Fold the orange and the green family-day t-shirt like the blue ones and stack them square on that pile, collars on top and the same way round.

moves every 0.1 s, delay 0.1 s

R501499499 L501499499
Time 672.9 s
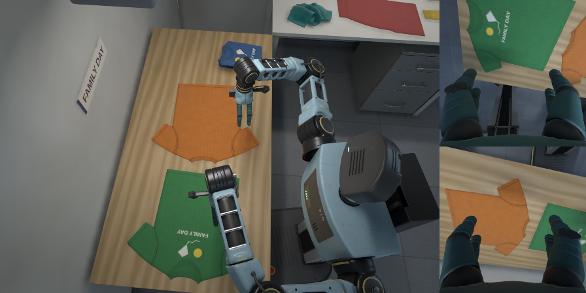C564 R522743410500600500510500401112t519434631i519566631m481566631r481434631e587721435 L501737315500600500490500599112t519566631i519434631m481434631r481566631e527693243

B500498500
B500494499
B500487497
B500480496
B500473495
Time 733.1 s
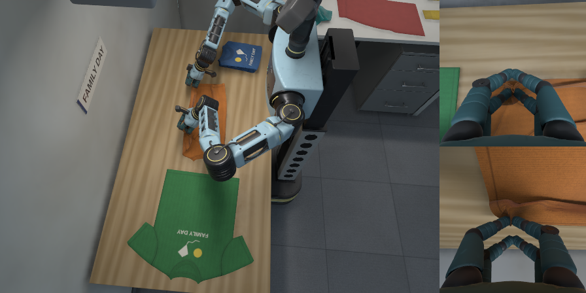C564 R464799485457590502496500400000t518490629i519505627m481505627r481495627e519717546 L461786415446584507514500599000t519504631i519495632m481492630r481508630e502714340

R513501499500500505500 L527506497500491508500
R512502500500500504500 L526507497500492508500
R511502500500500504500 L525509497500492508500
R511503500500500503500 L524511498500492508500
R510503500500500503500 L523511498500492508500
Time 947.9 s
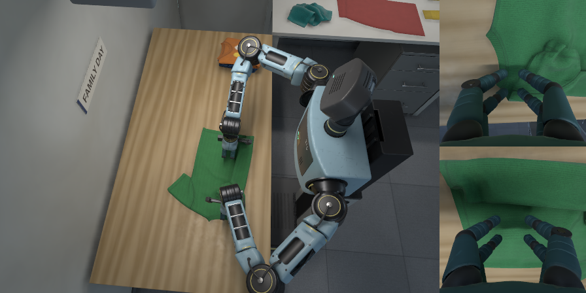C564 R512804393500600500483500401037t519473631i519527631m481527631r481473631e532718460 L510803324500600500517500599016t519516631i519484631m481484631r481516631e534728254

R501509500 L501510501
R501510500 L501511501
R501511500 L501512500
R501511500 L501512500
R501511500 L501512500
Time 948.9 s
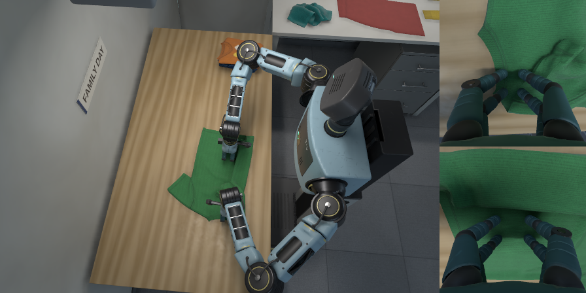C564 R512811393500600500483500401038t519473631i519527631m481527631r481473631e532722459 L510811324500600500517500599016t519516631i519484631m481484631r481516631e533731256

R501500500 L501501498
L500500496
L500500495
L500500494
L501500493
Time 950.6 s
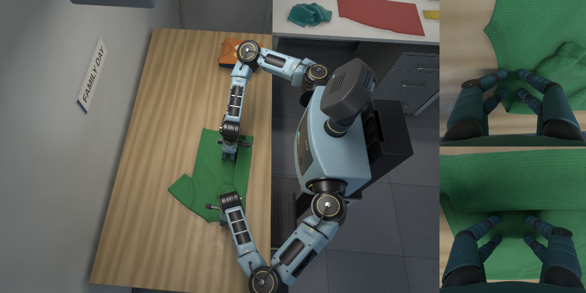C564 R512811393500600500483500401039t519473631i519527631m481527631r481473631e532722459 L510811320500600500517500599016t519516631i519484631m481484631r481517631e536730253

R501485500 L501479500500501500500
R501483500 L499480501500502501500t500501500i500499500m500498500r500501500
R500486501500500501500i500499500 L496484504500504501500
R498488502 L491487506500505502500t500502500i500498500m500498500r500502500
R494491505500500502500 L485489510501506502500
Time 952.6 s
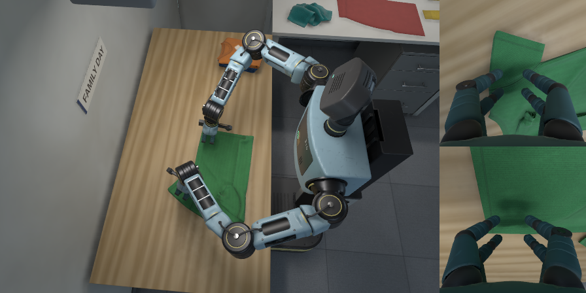C564 R488802411489599502483500401038t519472631i519527631m481527631r481473631e537716466 L466799347491599506551500586031t519524631i519477631m481477631r481524631e516728283

R485504515501500503500 L472508518502509503500i500499500m500499500
R486504514501500503500 L474508516502509504500t500501500i500499500m500499500r500501500
R487504513500500503500 L476508515502508504500
R488504512500500503500 L479509514501507503500t500501500i500499500m500499500r500501500
R490504510500500503500 L481509512501507503500
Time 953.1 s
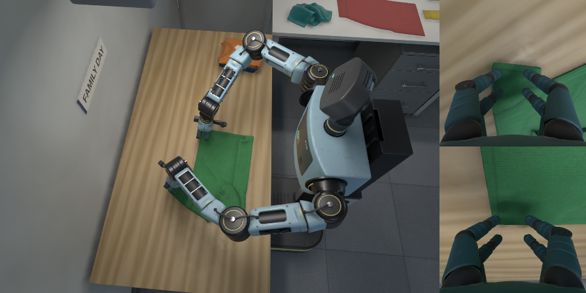C564 R481803417485599502483500401038t519472631i519527631m481527631r481473631e537717467 L455802355488599510561499579033t519525631i519475631m481475631r481525631e514730295

R491504509 L484508510501506502500
L489505506
R497501503
hold
hold
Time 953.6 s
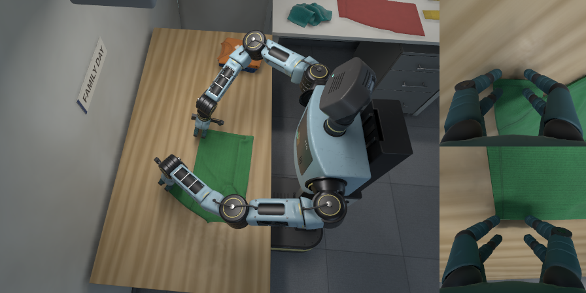C564 R478805420483599502483500401038t519472631i519527631m481527631r481473631e538718467 L449805358488599511566500575034t519525631i519475631m481475631r481525631e515732305

hold
hold
hold
hold
R501499498
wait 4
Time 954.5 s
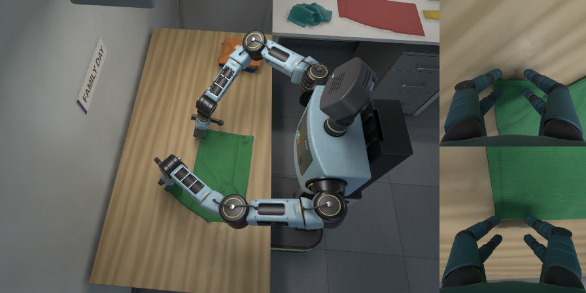C564 R478805420483599503483500401038t519472631i519527631m481527631r481473631e537718467 L449805358487599511566500575034t519525631i519475631m481475631r481525631e515732305

R501502499e497497497 L502502499
R501504499e496498496 L502504499
R501507499e497503496 L501507499
R500509499e497505496 L501509499
R500510499 L501510499
R500511499 L502511499
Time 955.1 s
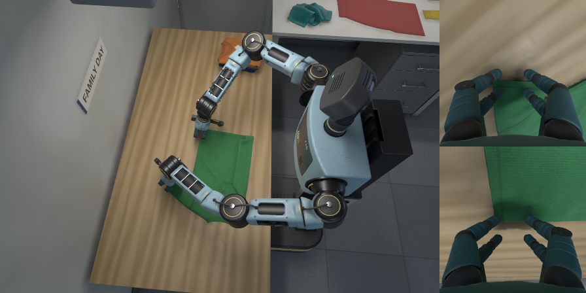C564 R478807420483599503483500401038t519472631i519527631m481527631r481473631e537718466 L449807358487599511566500575034t519525631i519475631m481475631r481525631e515732306

R500510499 L502510500
R501508499 L502508499
R501506499 L502505499
R501503499t500501500i500499500m500499500r500501500 Lt500499500i500501500m500501500r500499500
R501503498t500507498i500490498m500490498r500510498 Lt500495499i500507499m500506499r500494499
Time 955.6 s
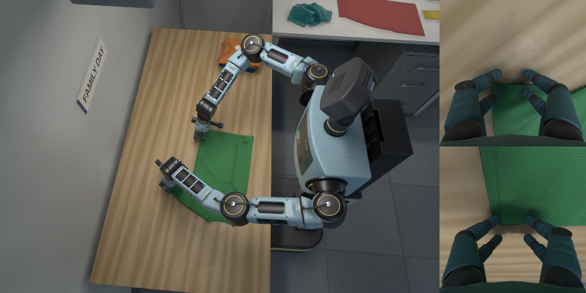C564 R478810419483599503483500401038t519472631i519527631m481527631r481473631e536720465 L449810358487599511566500575034t519525631i519475631m481475631r481525631e516734308

Rt500514496i500480494m500480494r500520494 Lt500496500i500503500m500504500r500497500
R501502497t500522492i500468486m500469487r500532486 L502502499t500492498i500511497m500511497r500489497
Rt500524490i500466482m500467483r500533482 Lt500498500i500502500m500503500r500497500
R501500497t500516494i500478489m500479489r500521489 L503502498t500494498i500510497m500509498r500491498
R501499497t500508499i500490497m500490497r500510497 Lt500499501i500500501m500500502r500500502
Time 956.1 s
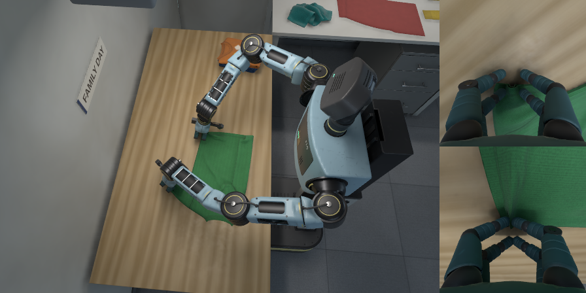C564 R478811419483599503483500401000t518489626i519505624m481506624r481495624e536720464 L449811358487599511566500575020t519518630i519483630m481482629r481518629e516734308

R501499497t500505500i500493499m500494499r500506499 L504501498t500495498i500508497m500508498r500493498
R501499496t500507499i500491497m500492498r500508498 Lt500499502i500499502m500500502r500500502
Ri500492498m500492498r500507498 Lt500495499i500508498m500508498r500492498
R501500496i500491497m500491497r500509497 L503501498t500499501i500499502m500500502r500500502
Rt500509497i500488495m500489495r500511495 Lt500495498i500508498m500508498r500492498
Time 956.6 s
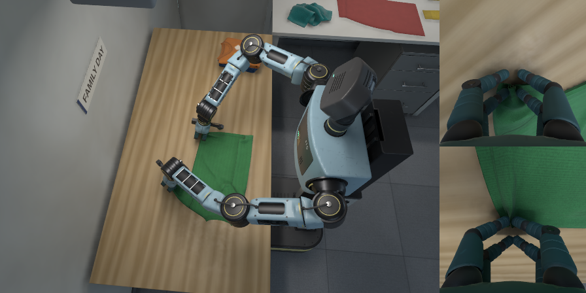C564 R478811418483599503483500401000t518490628i519506627m481506627r481495627e535720464 L450811358487599511566500575011t519515631i519487630m481487630r481514630e516734307

R502500497t500511496i500486493m500486493r500514493 L503501499t500499501i500499502m500499502r500500502
R502500497t500516493i500480488m500480488r500520488 L503501499t500495498i500508497m500508497r500493497
R502501496t500518491i500476485m500477485r500523485 L503501498t500499502i500499502m500500502r500500502
Rt500520489i500474482m500474483r500526483 Lt500497499i500505498m500505498r500495498
R501501496t500521489i500473482m500474482r500526482 L503501498t500492497i500514494m500515493r500485494
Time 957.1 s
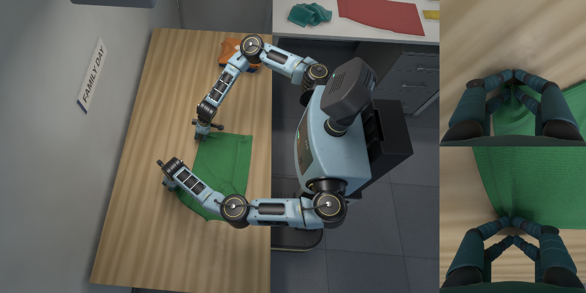C564 R478811417483599503483500401000t518490629i519506627m481506627r481495627e535720464 L451811358487599511566500575000t519510629i519493629m481491630r481510629e516734306

Lt500497501i500502501m500502501r500498501
R501500497 L503501498m500497502r500503502
Ri500473481m500473482 Lt500498501i500500502m500497501
Lt500495500i500503501r500503501
L502502499t500494499i500504500
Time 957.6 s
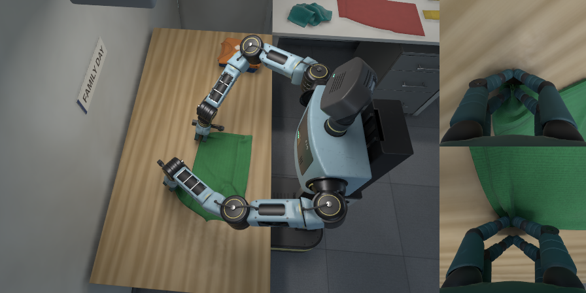C564 R479811416483599503483500401000t518490629i519506627m481505627r481496627e535720463 L451810358487599511566500575000t519508631i519493631m481490631r481510630e515734305

Lt500494500i500505500
Lt500495498i500507497m500504499r500496499
Lt500486492i500522487m500519491r500482491
Lt500477485i500534476m500531481r500469481
Lt500473482i500538470m500535476r500465476
Lt500474483m500534476
Lr500466476
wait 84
R501498499501500501500 L502495497501499501500
R501494499501500502500 L504489496501498502500
R502491499 L505484495501497502500
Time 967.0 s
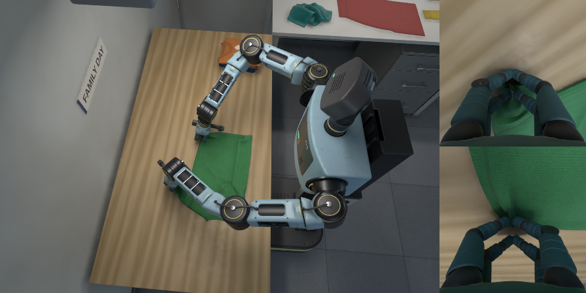C564 R479811416483599503483500401000t518490629i519506627m481505628r481496627e535720463 L451810358487599511566500575000t519504631i519495632m481492630r481508630e515734305

R503489500500500503500i500472481 L507480494501497502500
R504489500500500503500 L508479494502496502500
R504490500500500503500 L509479494502496502500
R505490500501500503500 L510479495503494503500
R506490499501500504500 L511479495503493504500
